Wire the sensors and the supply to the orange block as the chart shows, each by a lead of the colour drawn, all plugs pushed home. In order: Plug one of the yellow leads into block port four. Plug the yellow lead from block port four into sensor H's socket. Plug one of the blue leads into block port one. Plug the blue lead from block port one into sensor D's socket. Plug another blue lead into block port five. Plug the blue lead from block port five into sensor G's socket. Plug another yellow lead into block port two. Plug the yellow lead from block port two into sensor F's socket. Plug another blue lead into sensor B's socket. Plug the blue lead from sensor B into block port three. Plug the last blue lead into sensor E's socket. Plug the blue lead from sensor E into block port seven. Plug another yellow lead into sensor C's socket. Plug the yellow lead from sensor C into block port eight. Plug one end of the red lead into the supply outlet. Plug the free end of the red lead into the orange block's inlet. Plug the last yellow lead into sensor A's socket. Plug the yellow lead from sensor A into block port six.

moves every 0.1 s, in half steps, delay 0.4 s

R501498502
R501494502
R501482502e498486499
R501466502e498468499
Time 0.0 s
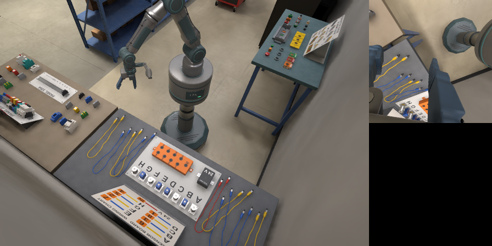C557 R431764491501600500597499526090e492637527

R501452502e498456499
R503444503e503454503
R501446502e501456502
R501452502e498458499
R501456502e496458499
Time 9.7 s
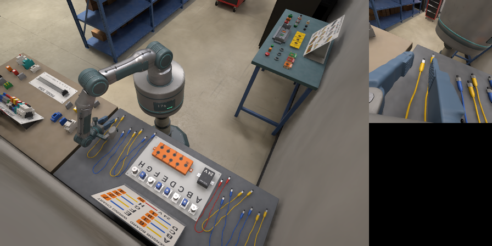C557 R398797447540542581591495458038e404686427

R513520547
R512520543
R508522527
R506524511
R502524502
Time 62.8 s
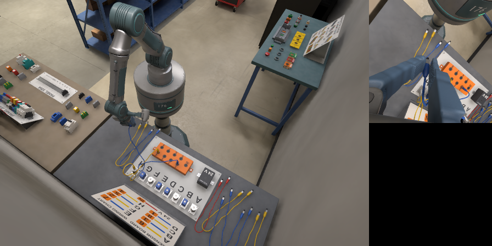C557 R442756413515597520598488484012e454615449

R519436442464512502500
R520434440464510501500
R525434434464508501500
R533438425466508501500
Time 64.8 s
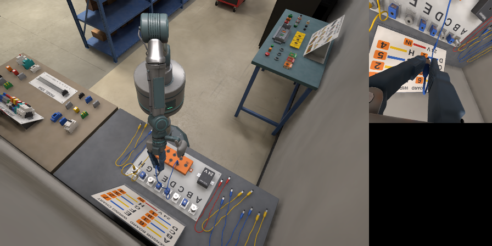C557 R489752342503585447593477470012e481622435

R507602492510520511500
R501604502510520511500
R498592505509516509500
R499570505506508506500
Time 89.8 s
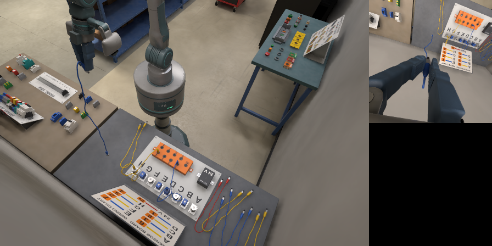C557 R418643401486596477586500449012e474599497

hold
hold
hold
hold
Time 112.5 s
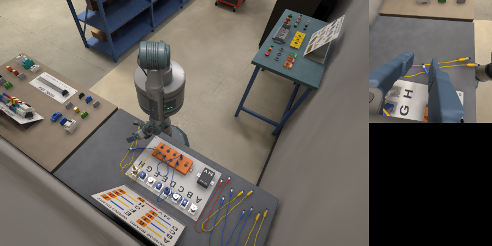C557 R439779408435574518550524583038e480639418

R500518500513468520500
R501520502511468519500
R502520499512468519500
R502520499513468518500
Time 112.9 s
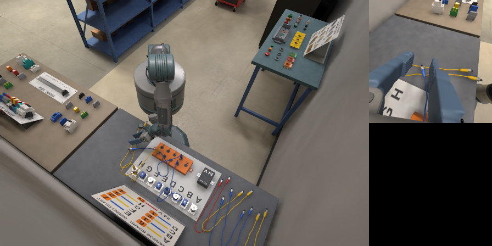C557 R439784407423563510527519594038e487649412

R501522497511468519500
R502522499511466517500
R501524497511468515500
R502534499507478510500
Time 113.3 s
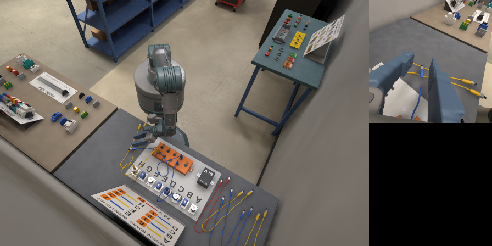C557 R439788407414551496503512599038e495660408

R500540502505490505500
R500528502502496502500
hold
hold
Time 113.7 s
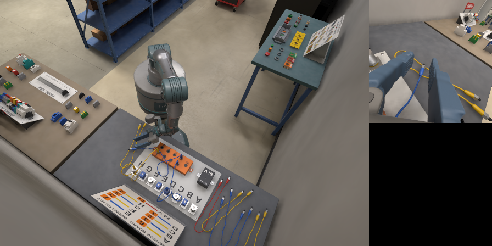C557 R439794406412543481481504598038e500672404

hold
hold
hold
R498498500
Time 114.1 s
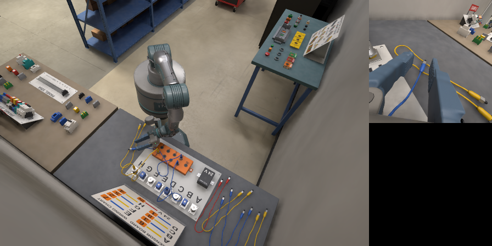C557 R439798406412542480479503598038e501677403

hold
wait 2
R486510496504498500485
R472520491508494502500
R463528486512494500500
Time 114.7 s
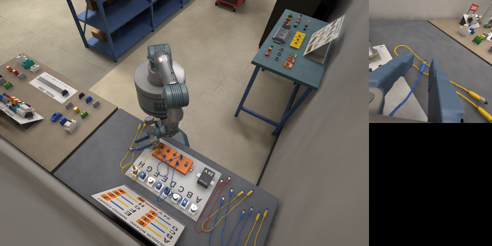C557 R439798406412542480479503598038e501677403

R464526488512494500500
R477526492
R493526501
R501520503
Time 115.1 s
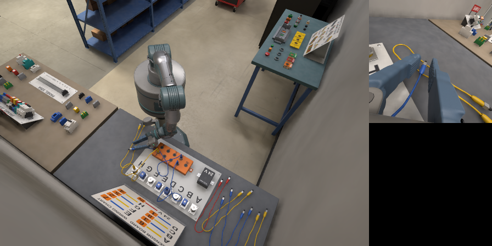C557 R434801404412543480477498597023e495680401

R502514501
R501510498
R502508496
R502504496
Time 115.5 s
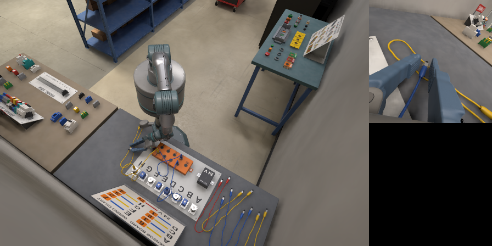C557 R431807403412544480475495597023e491686399

hold
hold
R502498501500498500477
hold
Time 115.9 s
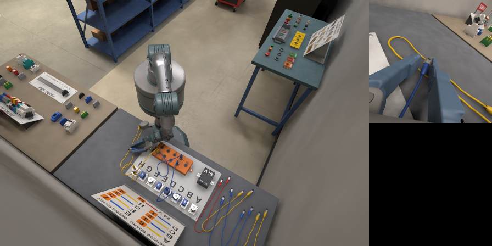C557 R432809402412544480475495597022e491687399

hold
hold
hold
R500488504
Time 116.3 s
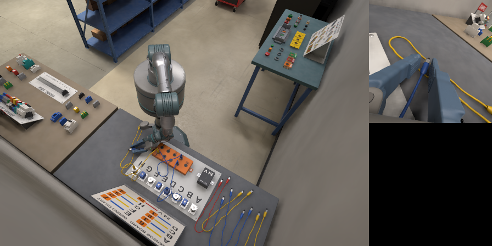C557 R432809402412544479475495597013e491687399

R501474503
R499456502
R499446502
R499460502
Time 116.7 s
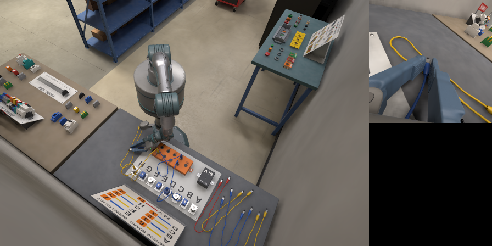C557 R432808402412544479475495597012e491687399

hold
hold
R501498503
R501494503
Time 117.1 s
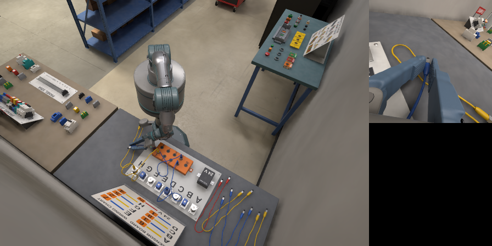C557 R432800402413544479474495597012e491678401

R503476499497502498500
R505456496489506496500
R505448494475514488500
R506452493465522479500
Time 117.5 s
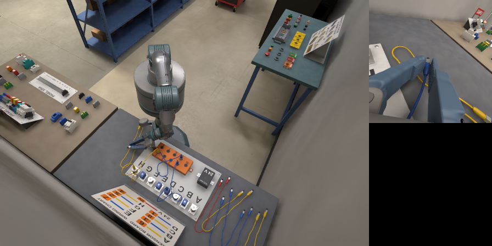C557 R432800402412544479475495597012e491678401

R506456492461528475500
R507458491459528474500
R507458489459528475500
R510458487458528475500
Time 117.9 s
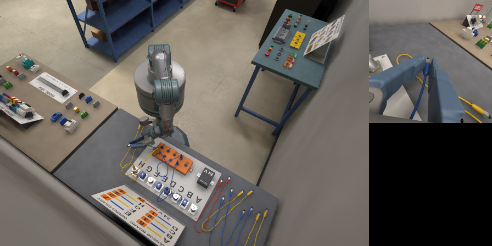C557 R433791400414548480484512598012e490666404

R511460483459528473500
R514462480458528475500
R514464478459528475500
R516468475460528474500
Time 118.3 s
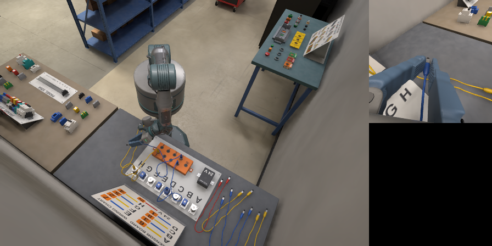C557 R434783398420557481508541591012e486651411

R517470471462528473500
R518472469462530473500
R521476465463530471500
R521480463462530471500
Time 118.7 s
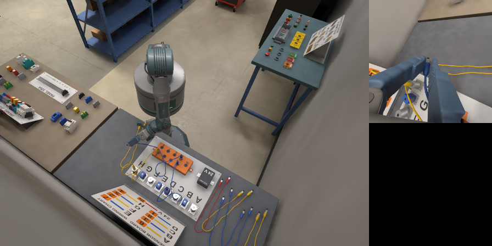C557 R437776393427565479534562571012e484639418

R523486459463530472500
R524490457465530470500
R525492457467530469500
R525494458466532468500
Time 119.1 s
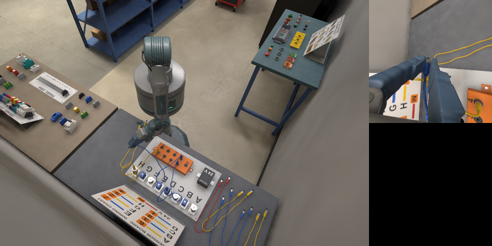C557 R441771385435572476560568543012e481632424

R525498457469534467500
R526500454469534467500
R527502455471534467500
R529506457473534467500
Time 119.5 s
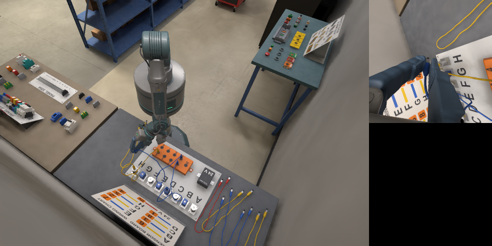C557 R446770376445578471580559510012e480629426

R526512459476534464500
R524520461479536463500
R522530463482538463500
R519538470484538465500
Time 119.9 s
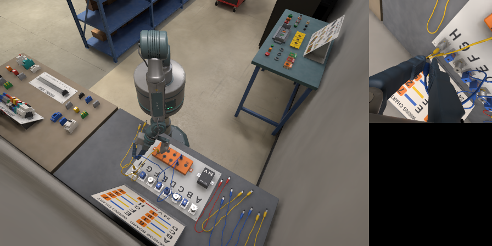C557 R452771366456584467590538478012e478630426

R517544479486540464500
R514546488491538466500
R509548492497526478500
R505546496500510490500
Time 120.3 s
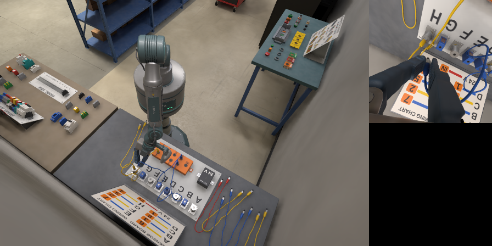C557 R456778358469589466586511450012e476634422

R503528500500502497500
hold
R501496504
hold
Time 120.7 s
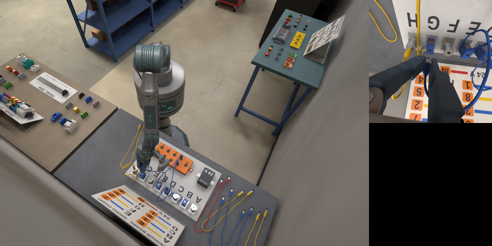C557 R458788356477592468575496434012e474641416

hold
hold
hold
R501498504
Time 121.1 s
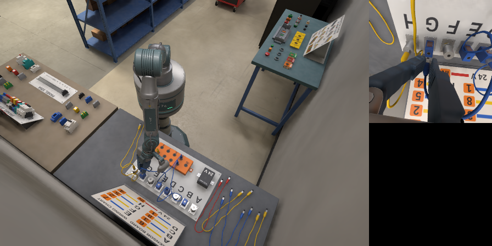C557 R458789356477592468575496434012e473642415

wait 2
R502510506
R502520506
R503520503
R501512501500500500500
R501506504
R501506504
R501506504
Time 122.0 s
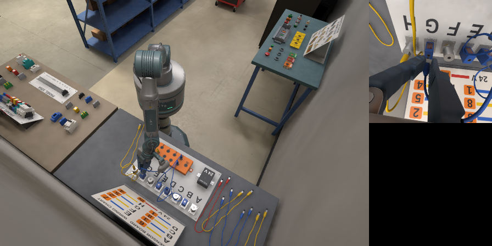C557 R459792356477592468575496434012e474645414

R501506504
R501504504
hold
hold
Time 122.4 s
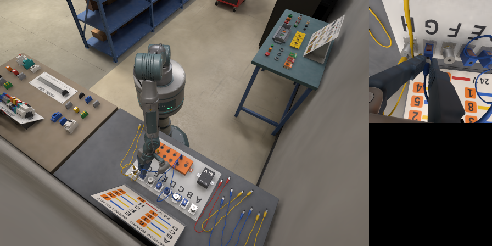C557 R459794356477592468575496434012e474646413

R501506504
R501512504
R501516504
R501516504
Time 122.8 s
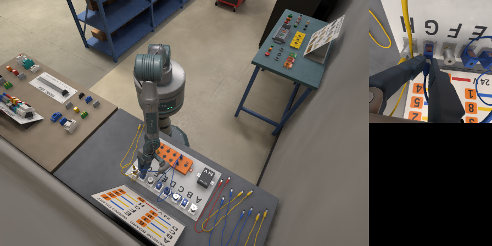C557 R459794356477592468575496434012e474647412

R501518504
R501520504
R501518504
hold
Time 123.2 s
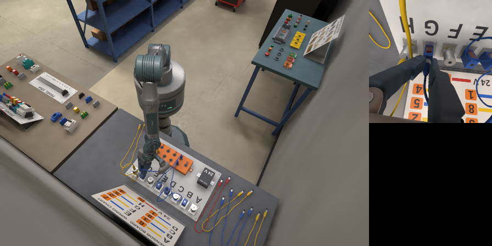C557 R459795356477592467575496434012e474648412

R501510504
R501504504
R501502504
R501500504
R501498504
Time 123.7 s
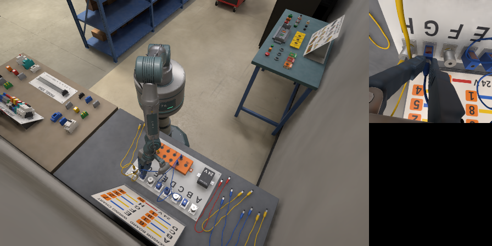C557 R459796356476592468575496434012e474649411

hold
hold
R501498504500500500510
hold
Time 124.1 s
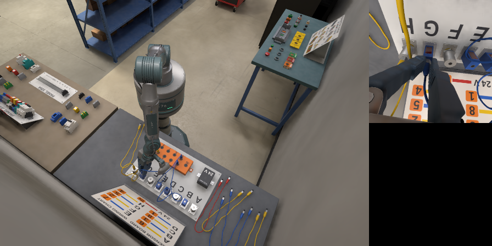C557 R458796356477592468575496434012e474648412

hold
hold
R501498504
R504496504
R507490505
